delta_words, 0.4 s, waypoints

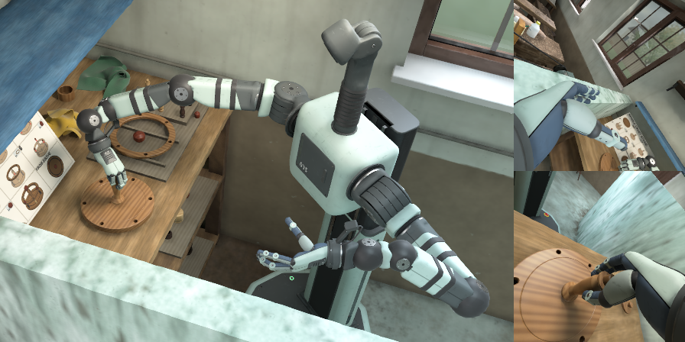R -279 1439 1318, 0 100 1, 67 0 -74, 25, tips 13 18 105, 20 55 105, 5 56 106, -8 33 55. L 145 1107 879, -80 -10 59, 60 -25 76, 81, tips 13 10 103, 18 -89 104, 3 -89 105, -11 -90 102. Base. Camera 1553, 7 72 70, 100 -9 0

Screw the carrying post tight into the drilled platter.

R near 1 cw 14 close 18t502522493i499491497m500491496r500500497 L left 1 B500500500
